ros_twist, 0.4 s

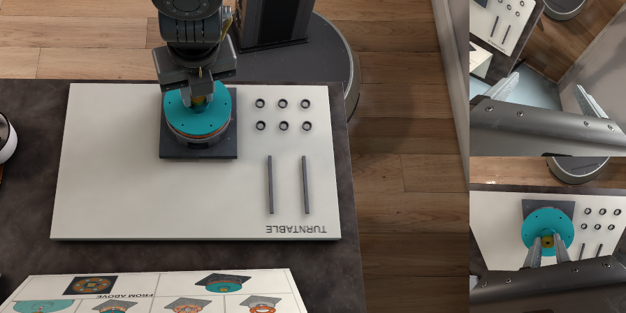R 407 -313 875, 0 0 -100, -5 100 0, 24. L 566 79 1103, 0 0 -100, -17 98 0, 110. Camera 782 -359 1564, -35 11 -93, 21 98 3

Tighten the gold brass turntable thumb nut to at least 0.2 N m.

right_twist: {linear: {x: -0.001, y: -0.001, z: -0.001}, angular: {x: 0.00, y: 0.00, z: 0.26}}
right_gripper: {position: 0.034}
left_twist: {linear: {x: 0.000, y: 0.000, z: 0.000}, angular: {x: 0.00, y: 0.00, z: 0.00}}
left_gripper: {position: 0.110}
